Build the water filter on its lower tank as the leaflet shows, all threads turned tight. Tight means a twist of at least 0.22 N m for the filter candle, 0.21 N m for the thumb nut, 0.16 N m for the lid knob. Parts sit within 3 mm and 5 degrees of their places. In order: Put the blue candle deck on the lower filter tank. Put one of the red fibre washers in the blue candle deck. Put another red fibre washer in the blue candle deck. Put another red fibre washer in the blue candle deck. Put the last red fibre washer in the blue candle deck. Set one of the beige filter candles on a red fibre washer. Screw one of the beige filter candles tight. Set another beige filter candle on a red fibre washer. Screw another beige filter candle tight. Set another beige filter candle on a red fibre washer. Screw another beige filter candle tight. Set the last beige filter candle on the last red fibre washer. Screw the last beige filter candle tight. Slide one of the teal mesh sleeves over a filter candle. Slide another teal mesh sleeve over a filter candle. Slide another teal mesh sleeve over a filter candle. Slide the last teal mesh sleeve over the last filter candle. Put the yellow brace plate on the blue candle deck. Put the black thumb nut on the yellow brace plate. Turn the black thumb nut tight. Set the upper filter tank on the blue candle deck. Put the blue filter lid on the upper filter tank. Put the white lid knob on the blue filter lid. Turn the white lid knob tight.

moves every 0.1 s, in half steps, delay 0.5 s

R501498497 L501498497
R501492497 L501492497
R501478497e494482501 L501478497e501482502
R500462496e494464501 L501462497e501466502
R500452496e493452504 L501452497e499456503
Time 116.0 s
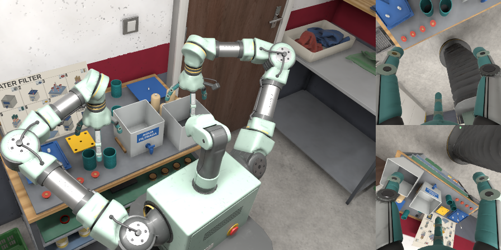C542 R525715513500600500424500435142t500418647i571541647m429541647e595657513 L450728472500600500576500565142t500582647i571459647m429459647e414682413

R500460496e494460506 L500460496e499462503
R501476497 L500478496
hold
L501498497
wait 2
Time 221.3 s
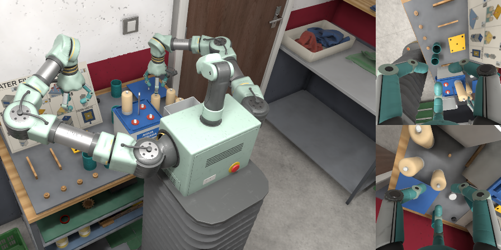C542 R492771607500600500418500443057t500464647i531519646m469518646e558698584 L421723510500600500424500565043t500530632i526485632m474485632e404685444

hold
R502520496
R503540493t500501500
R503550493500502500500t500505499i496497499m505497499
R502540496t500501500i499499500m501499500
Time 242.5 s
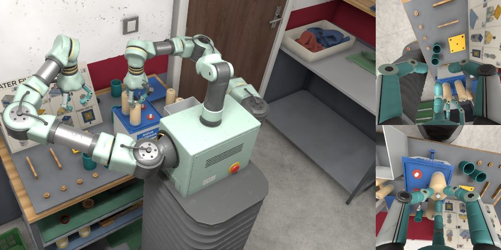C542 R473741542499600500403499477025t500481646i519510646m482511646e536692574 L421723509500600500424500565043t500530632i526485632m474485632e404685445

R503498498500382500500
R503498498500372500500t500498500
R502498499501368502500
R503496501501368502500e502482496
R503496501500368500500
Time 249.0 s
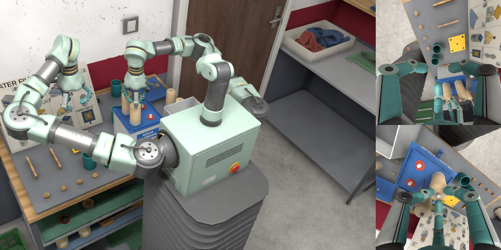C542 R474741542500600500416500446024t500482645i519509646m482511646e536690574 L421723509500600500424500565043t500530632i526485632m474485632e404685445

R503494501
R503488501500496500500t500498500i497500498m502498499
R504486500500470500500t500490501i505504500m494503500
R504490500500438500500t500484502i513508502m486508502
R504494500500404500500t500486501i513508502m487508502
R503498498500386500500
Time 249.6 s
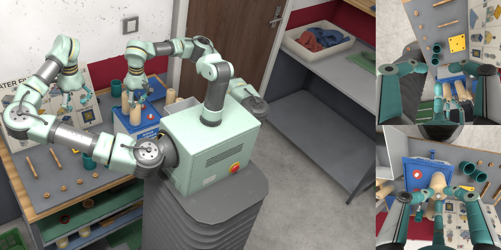C542 R474741542500600500403500477024t500482645i519509646m482511646e535693574 L421723510500600500424500565043t500530632i526485632m474485632e404685445

R503498498500376500500t500497500
R503498498500372500500e500482496
R503496501500372500500m499500500
R503498501500372500500
R503496501501372502500
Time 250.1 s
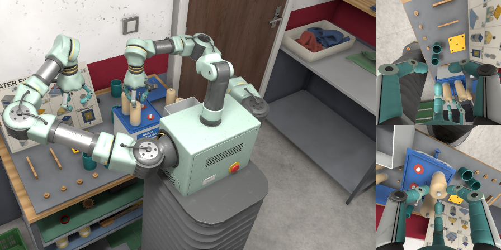C542 R474740542500600500415500448044t500469647i525515647m475515646e536690574 L421723510500600500424500565043t500530632i526485632m474485632e404685445

R503498498499372503500
R503498498500372500500
R503498498500372500500
R503496498500372500500
R504496500500376500500
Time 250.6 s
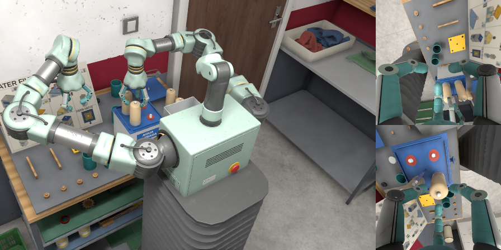C542 R474740542501600500496500400052t500466647i529517647m471517647e537684573 L421723510501600500424500565043t500530632i526485632m474485632e404685445

R504498500500392500500
R504500500500412500500
R503508498498446501500
R503518498498474501500
R504526500
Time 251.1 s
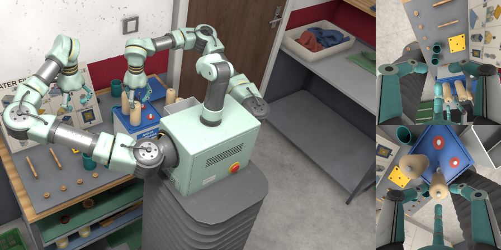C542 R474740542500600500582500442052t500466647i529517647m471517647e537679572 L421723510500600500424500565043t500530632i526485632m474485632e404685445

R503526501t500504500i496497500m504498500
R503516501t500509500i493496500m507496500
Rt500504499i495497499m505497499
Rt500502500i497498500m500499500
Rt500503499i496498499m504497499
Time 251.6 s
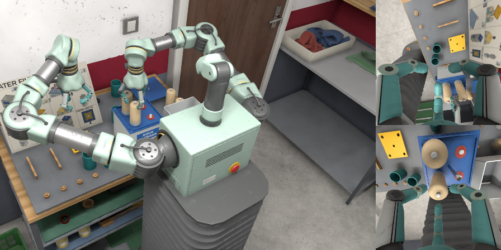C542 R474741542500600500600500499052t500466647i529517647m471517647e538677571 L421723510500600500424500565043t500530632i526485632m474485632e404685445

Rt500509498i490494497m510494497
R503498498501506502500t500513496i485491494m516491494
R503498498500528500500t500514495i484491493m516490493
R503498498500552500500t500513495
R503498501500574500500
R504498500500586500500e495520503
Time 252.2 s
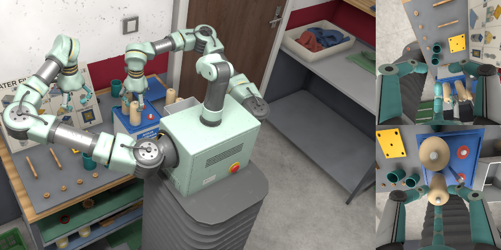C542 R474745542500600500600500499044t500470647i525515647m474515647e537680572 L421723510500600500424500565043t500530632i526485632m474485632e404685445

R504498500500590500500
R504498500500592500500
R503498501500592500500i481495493m511487494
R504496500500590500500i480498493m510484494
R504496500500584500500i479502493m508481494
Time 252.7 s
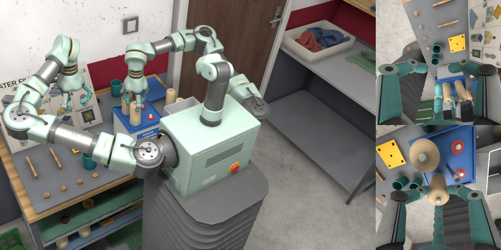C542 R474745542500600500596500473040t500472646i525513647m476515646e537681572 L421723510500600500424500565043t500530632i526485632m474485632e404685445

R504496500500572500500i479504494m507478494
R502496499500548500500i480508495m506475494
hold
Ri483507495m505474493
hold
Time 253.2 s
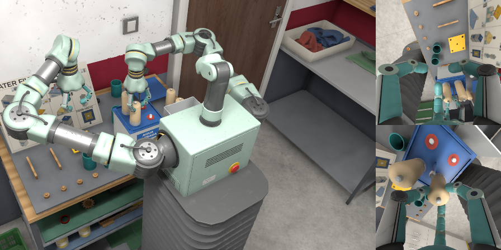C542 R474745542500600500557500418040t500472646i527507646m480521646e537684573 L421723510501600500424500565043t500530632i526485632m474485632e404685445

hold
Rt500507498i493500498m503487498
Rt500499500i500499500m500500501
Rt500498500i501501500m498501500
Rt500497500i501502500m497500500
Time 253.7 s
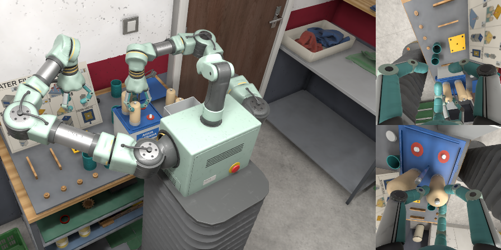C542 R474745542500600500528500404039t500472646i523508645m481523646e537686573 L421723509500600500424500565043t500530632i526485632m474485632e404685445

R500498500500502500500t500496500i502503500m496500500
R502492499t500496500i505506500m493500500
R503466498t500497500i505508500m492496500
R507438500t500497500i504508500m493495500
R522426521501498502500m495495500
R543436547500494500500t500498500m497497500
